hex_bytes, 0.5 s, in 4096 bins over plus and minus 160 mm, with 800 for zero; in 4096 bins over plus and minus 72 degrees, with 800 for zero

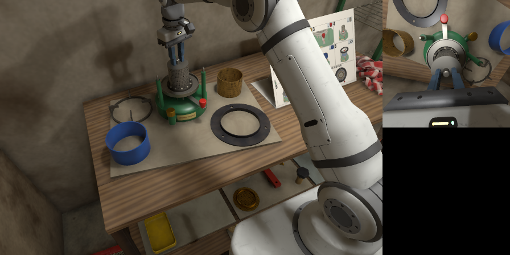R -73 473 792, -1 100 1, -74 0 -67, 26. Base. Camera 697, -4 72 69, 100 5 0

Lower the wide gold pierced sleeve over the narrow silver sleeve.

8836E960A80180081DC42800800800
